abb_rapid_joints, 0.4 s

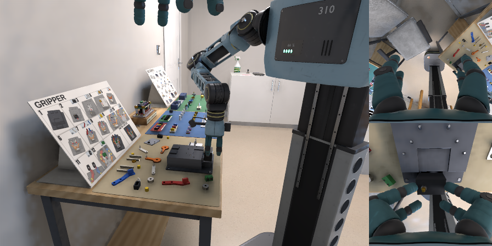R joints 25 61 -72 133 -139 81 21, 265 -188 44, 0 0 -100, -64 -77 0, 41, tips 19 -28 112, 19 29 113, -19 24 110, -19 -24 110. L joints 113 10 -92 49 -74 106 -49, 563 87 448, 0 0 -100, 0 -100 0, 112, tips 19 66 131, 19 -66 131, -19 -66 131, -19 66 131. Torso joints 783. Base. Camera 695 350 401, -47 -82 -33, -87 50 0
T_ROB_R: MoveAbsJ [25.4,60.8,-71.7,133.0,-138.9,81.3,20.6], vmax, fine, tool0;
T_ROB_R: g_MoveTo 41.1;
T_ROB_R: Set_thumb [18.6,-27.8,112.0];
T_ROB_R: Set_index [18.6,29.5,113.4];
T_ROB_R: Set_middle [-18.6,24.4,109.9];
T_ROB_R: Set_ring [-18.6,-24.2,110.0];
T_ROB_L: MoveAbsJ [113.0,10.0,-91.9,48.7,-74.0,106.4,-49.2], vmax, fine, tool0;
T_ROB_L: g_MoveTo 111.7;
T_ROB_L: Set_thumb [18.6,66.1,131.0];
T_ROB_L: Set_index [18.6,-66.1,131.0];
T_ROB_L: Set_middle [-18.6,-66.1,131.0];
T_ROB_L: Set_ring [-18.6,66.2,131.0];
Set_torso [783.5];
Set_base [0.0,0.0,0.0];

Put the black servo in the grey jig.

T_ROB_R: MoveAbsJ [25.6,60.6,-71.7,132.1,-138.4,81.3,19.5], vmax, fine, tool0;
T_ROB_R: g_MoveTo 26.0;
T_ROB_R: Set_thumb [18.6,-23.8,109.9];
T_ROB_R: Set_index [18.6,21.5,109.5];
T_ROB_R: Set_middle [-18.6,22.7,109.1];
T_ROB_R: Set_ring [-18.6,-22.4,109.3];
Set_base [0.1,0.0,0.0];
